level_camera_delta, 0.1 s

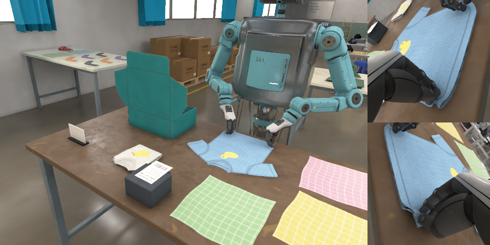R 256 580 1173, 0 100 0, 11 0 -99, 0, tips 18 44 121, 22 58 125, 4 57 124. L 439 579 1045, 0 100 0, 96 0 28, 0, tips 14 -49 124, 22 -51 126, 4 -47 125. Base. Camera 1395, 1 42 91, 100 -3 0

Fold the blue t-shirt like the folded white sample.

R499490499502500499500t502528484i497476489m501490495 L500490500502500499500t507463477i496526485m501512493 B500500500
